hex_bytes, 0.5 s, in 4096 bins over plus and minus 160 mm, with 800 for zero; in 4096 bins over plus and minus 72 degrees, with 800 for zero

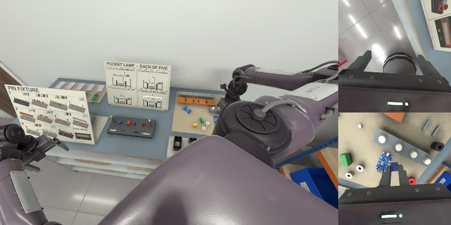R 328 622 480, 0 100 1, 92 0 39, 17. L -517 575 193, 0 100 0, 65 0 76, 110. Base. Head -49 52. Camera 681, 0 79 62, 100 0 0

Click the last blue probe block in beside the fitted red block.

9AF2A96DC7FB7F66D9FFF805800803800800800000800800800800800
